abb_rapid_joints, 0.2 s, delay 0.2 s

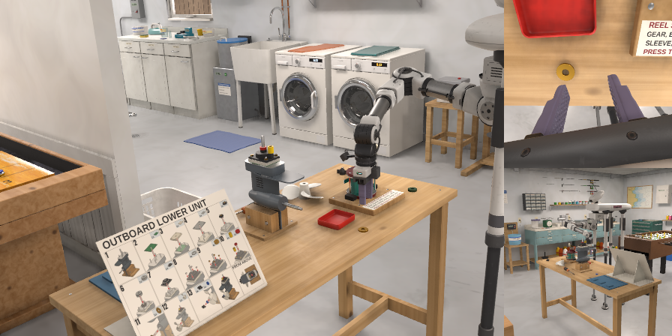R joints -1 99 -104 118 -88 73 93, 469 364 100, 0 0 -100, 42 -91 0, 48. Torso joints 657. Base. Camera -826 1622 858, 80 -50 -33, -55 -83 -7
MoveAbsJ [-1.0,99.3,-104.3,117.6,-88.1,73.0,92.6], vmax, fine, tool0;
g_MoveTo 48.4;
Set_torso [657.1];
Set_base [0.0,0.0,0.0];

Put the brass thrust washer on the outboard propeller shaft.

MoveAbsJ [-8.2,94.0,-109.7,111.2,-93.4,70.1,93.8], vmax, fine, tool0;
Set_base [-0.1,0.0,0.0];
